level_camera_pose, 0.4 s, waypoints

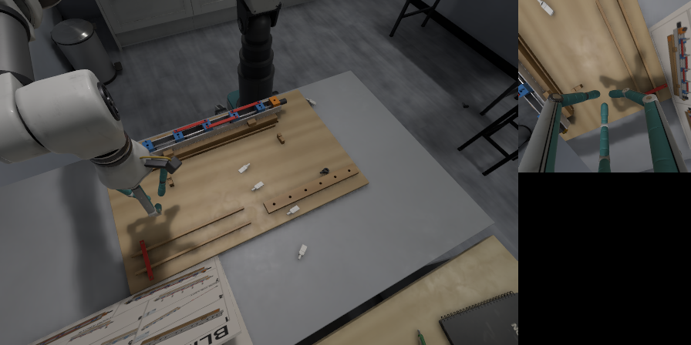R -210 520 222, -3 100 5, -55 3 -84, 21, tips 0 -17 199, 14 8 200, -15 8 199. Base. Camera 607, 3 87 49, 100 -3 0
R448630305497600505445503416021t500500500i500500500m500500500 B500500500

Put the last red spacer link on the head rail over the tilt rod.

R441634278500600500410500457021t500499500i499500500
